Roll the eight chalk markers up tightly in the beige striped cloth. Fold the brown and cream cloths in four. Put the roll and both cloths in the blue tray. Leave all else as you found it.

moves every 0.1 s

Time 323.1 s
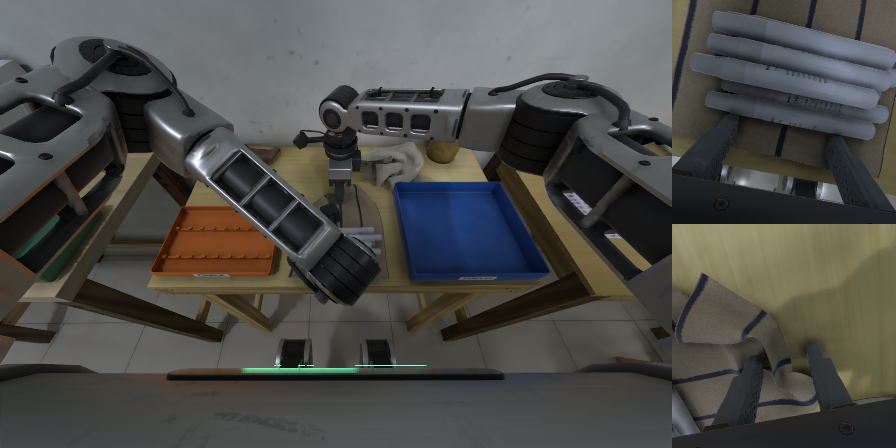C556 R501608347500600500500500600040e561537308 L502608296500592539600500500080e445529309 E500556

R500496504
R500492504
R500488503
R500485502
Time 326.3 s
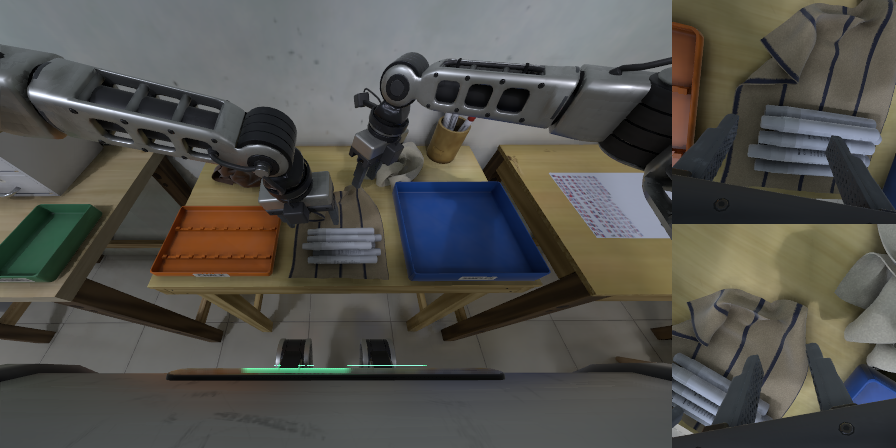C556 R515593343481598501572513568040e585531303 L488594315516597516599484498080e410521301 E500556

R504510498496515504500 L482500543494501494500
R504510498496514504500 L482500542495501494500
R503506499498508503500 L489500527497501496500
R501502500499503501500 L496500510
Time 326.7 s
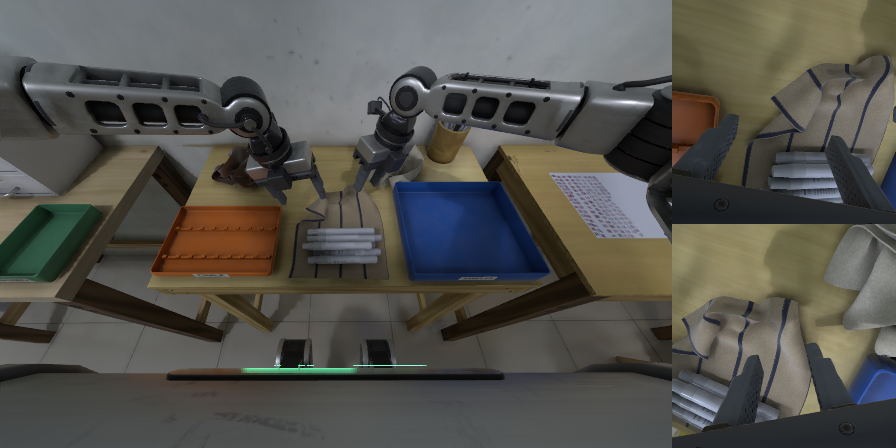C556 R517597343476597500583520552040e588534301 L481594331524597508597476498080e404524298 E500556

hold
hold
L501501502498492501460
L502501504496485502460
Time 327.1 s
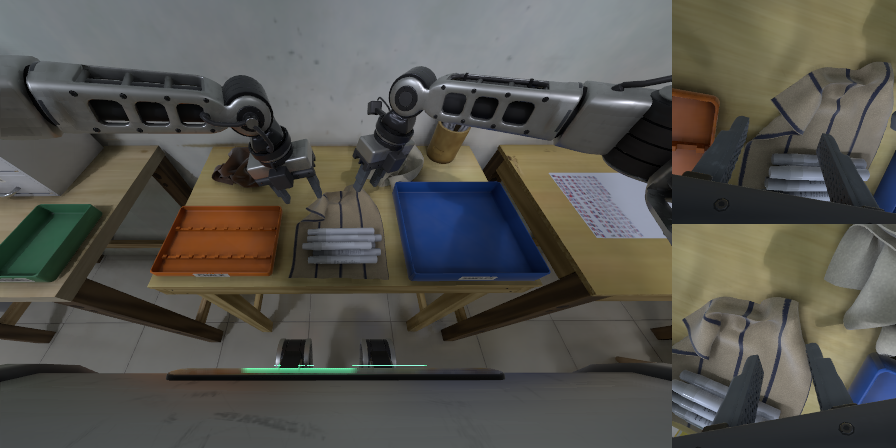C556 R517597343476597500583521552040e588534301 L481594332523597508597476502063e405524299 E500556

L502502505496482502460
L501502504496482503460
L500503504495482503500e509497505
L501504504495482502500e510496505
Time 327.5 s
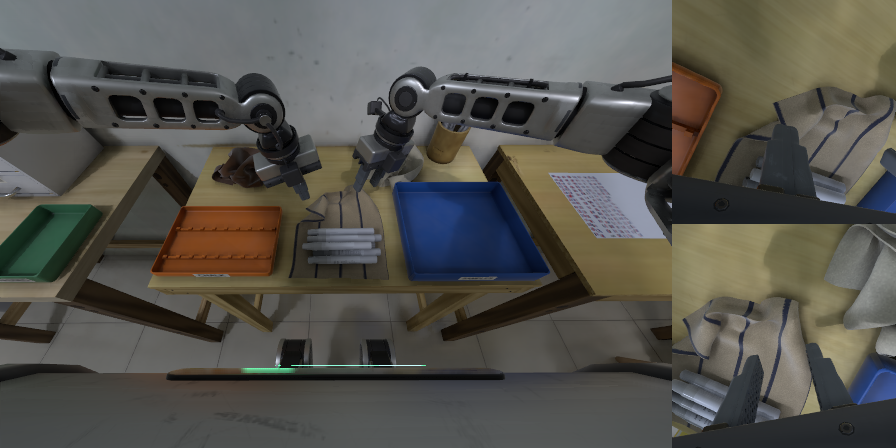C556 R517597343476597500583521552040e588534301 L482596334517598507593482533000e409524301 E500556

L501505504496481502500e510498505
L501505503496481503500
L501505503496482503500
L501507502496482502500
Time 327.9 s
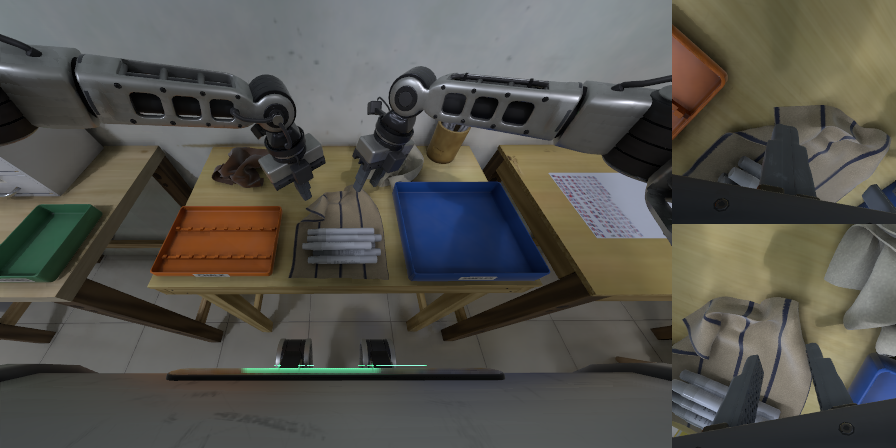C556 R517597343476597500583521552040e588534301 L482598335512599505581488558000e413523303 E500556

L500507502496482502500
L500507502495482502500
L501507502495482502500
L500508501496482503500
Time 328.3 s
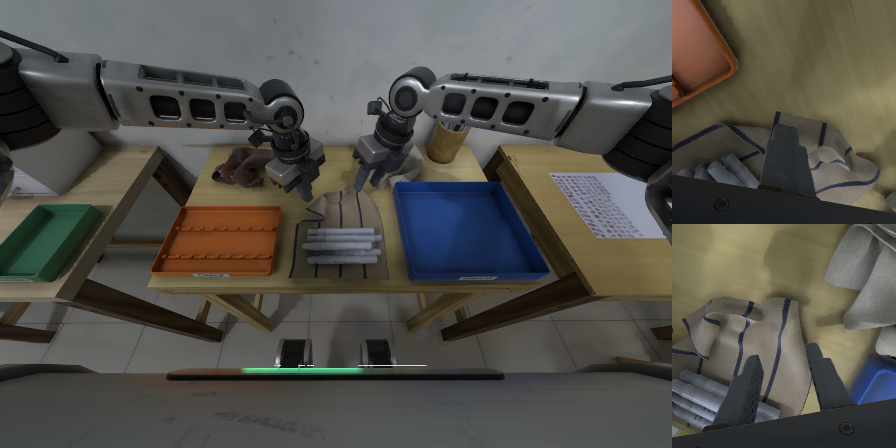C556 R517597343476597500583521552040e588534301 L483601336508600500562495578000e416525304 E500556

L500511501498485504500
L500513501499488504500
L500513501500488504500
L500512500500489504500
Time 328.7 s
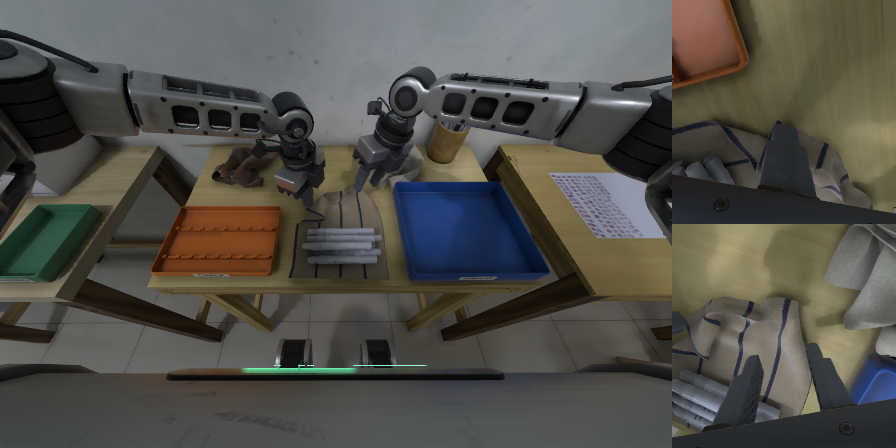C556 R517597343476597500583521552040e588534301 L482606336502600500546499589000e420527306 E500556

L500510500500494503500
L500507500500498501500
L500505501
L500503502
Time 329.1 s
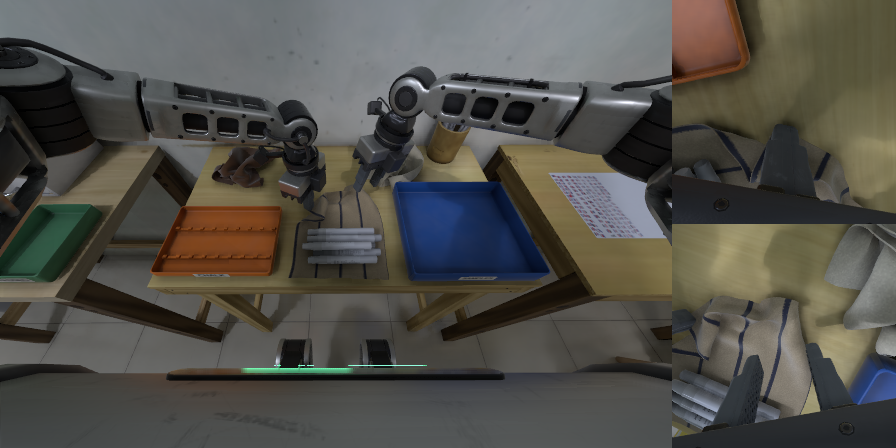C556 R517597343476597500583521552040e588534301 L483609337500600500542500591000e422529306 E500556

L499502504
L498502508
L497502513
L496502516
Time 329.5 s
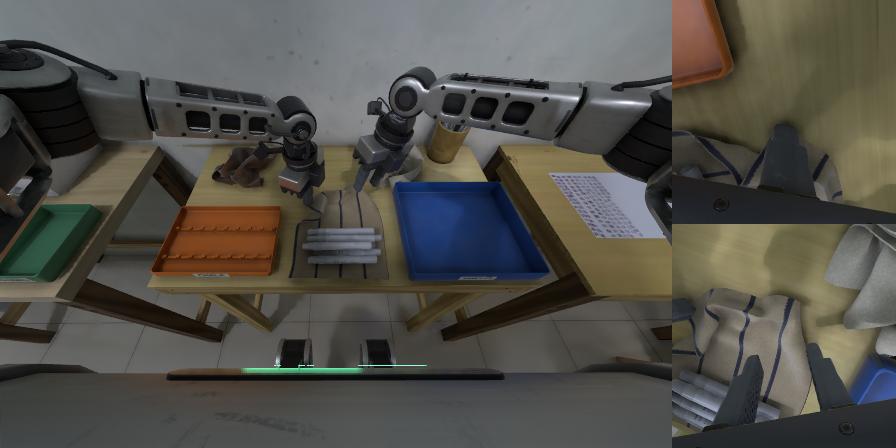C556 R517597343476597500583521552040e588534301 L482609340500600500542500591000e423529307 E500556

L495502518
L495502518
L496502518
L497502517
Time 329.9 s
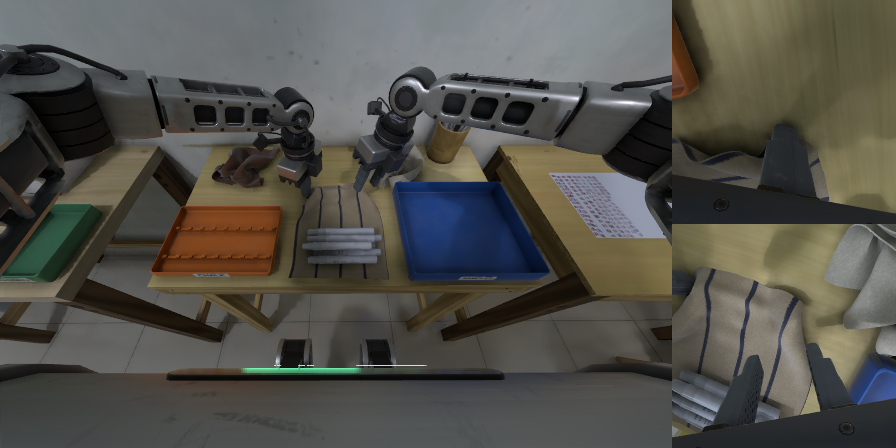C556 R517597343476597500583521552040e588534301 L480609348500600500542500591000e425530307 E500556

L497502517
L497502516
L497502513
L498501509
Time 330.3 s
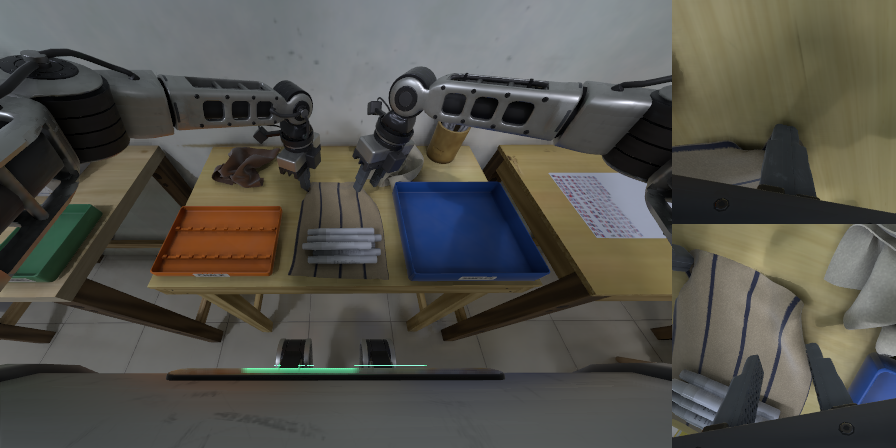C556 R517597343476597500583521552040e588534301 L479609354500600500542500591000e428532308 E500556

L499496504502500497500
L500489501505500494500
L499479500506500493500
L500474499506501494500
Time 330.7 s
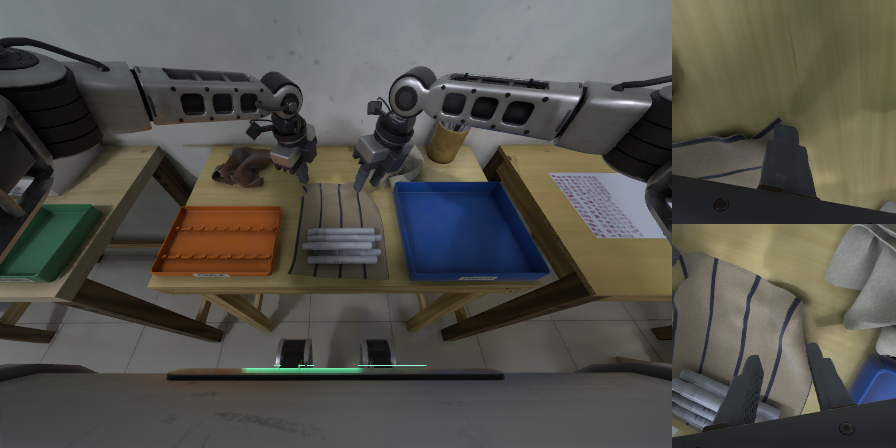C556 R517597343476597500583521552040e588534301 L479604355507600505542492590000e423529306 E500556

L500482499504501496500
hold
L500500500
hold
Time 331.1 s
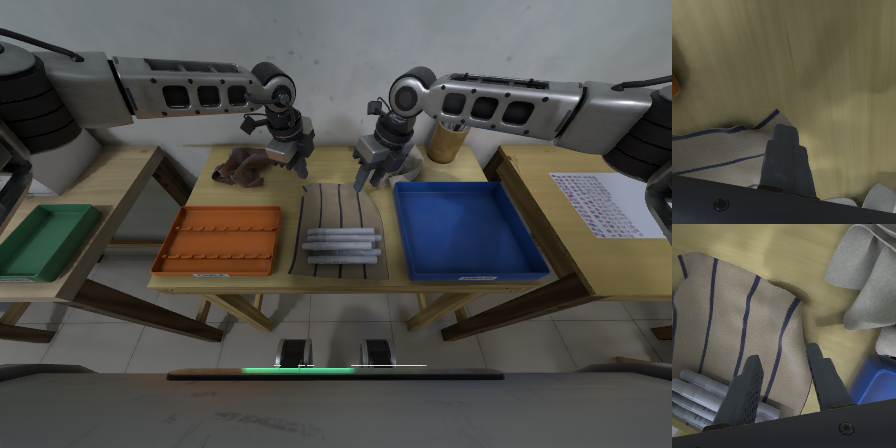C556 R517597343476597500583521552040e588534301 L479600354511599509543487590000e419527305 E500556

R500501500500500499493
R500508501500500494500
R499516502500500489500
R499518502500500486500
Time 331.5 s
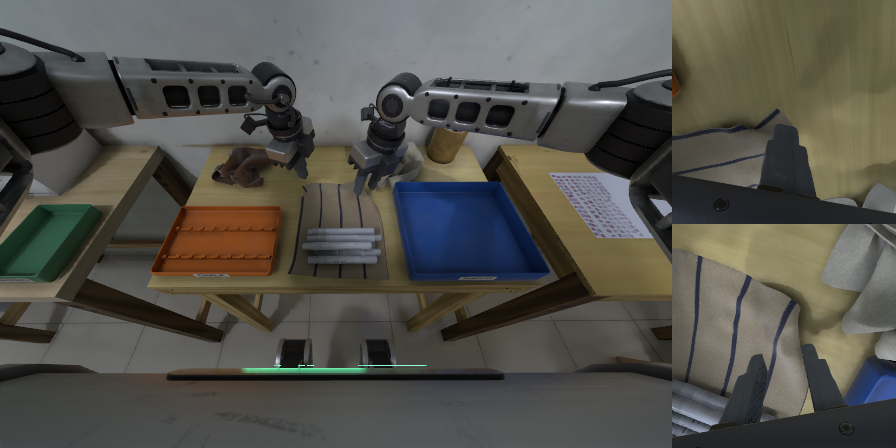C556 R516601343484599500584514552033e584534303 L479600354511599509543488590000e419527305 E500556

R499515501500500487500 L500500500
R499512501501500491500
R500510500
R500509500500500498500
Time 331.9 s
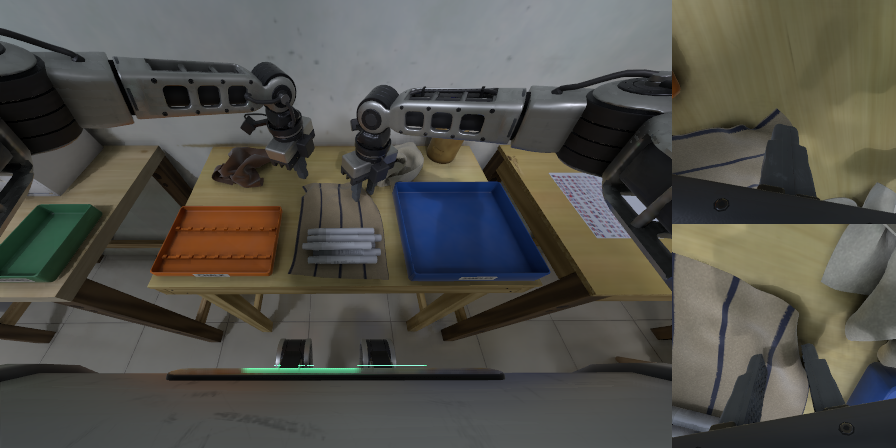C556 R516606343497600500585502552033e577535305 L479600354511599509543488590000e419527305 E500556

R500508500
R500505500500500498500
R500503500
R500501500
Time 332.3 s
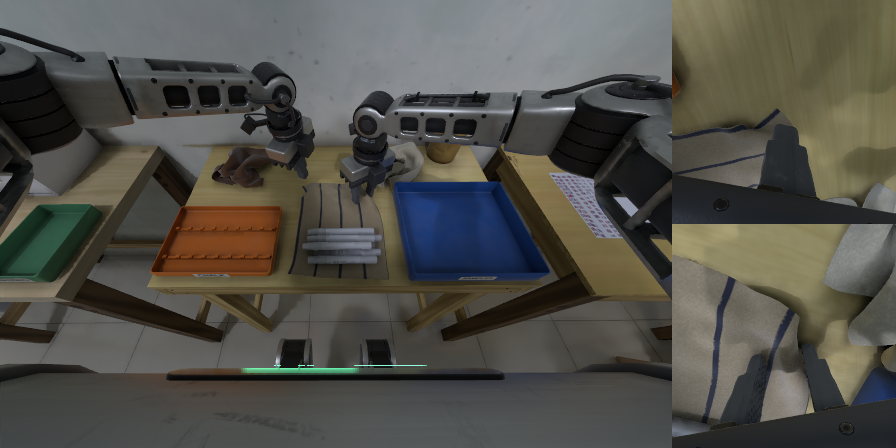C556 R516609343500600500585500552033e575536306 L479600354511599509543488590000e419527305 E500556

hold
R500500500
hold
R500500500500500500497
hold
R500500500500500500497
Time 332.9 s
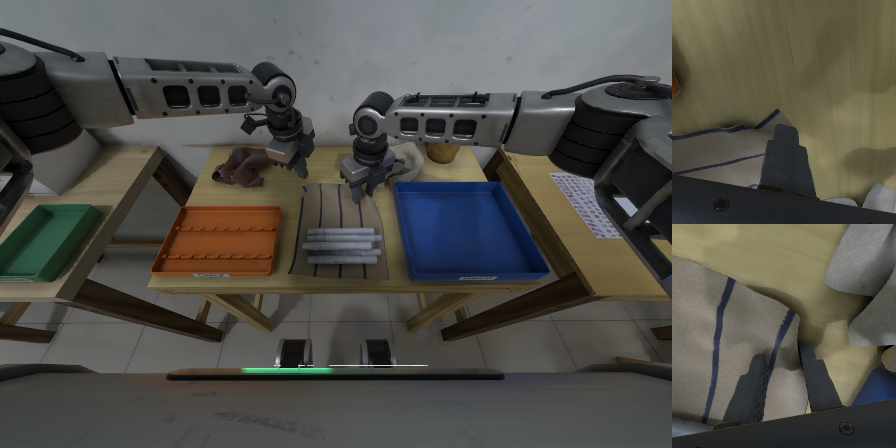C556 R516609343500600500585500552030e575536306 L479600354511599509543488590000e419527305 E500556

hold
R500500500500500500497
hold
R500500500500500500497
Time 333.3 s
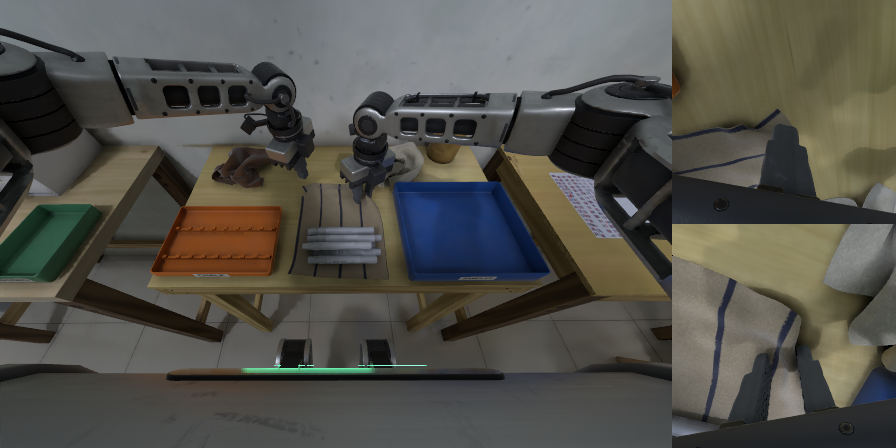C556 R516609343500600500585500552024e575536306 L479600354511599509543488590000e419527305 E500556

hold
R500500500500500500497
hold
R500500500500500500497
